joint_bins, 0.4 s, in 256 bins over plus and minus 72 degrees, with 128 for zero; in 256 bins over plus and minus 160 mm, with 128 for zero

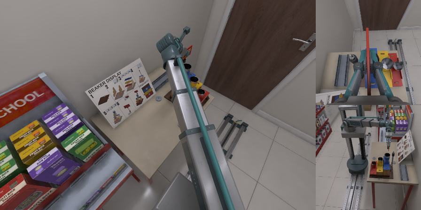R joints -53 104 117 117 -44 -71 -124, 644 532 1184, 81 -1 -58, -2 -100 0, 4. Torso joints 658. Base. Camera 11 216 1638, 45 37 -81, 64 -77 0

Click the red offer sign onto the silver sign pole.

128 127 147 147 128 129 129 0 128 128 128 128
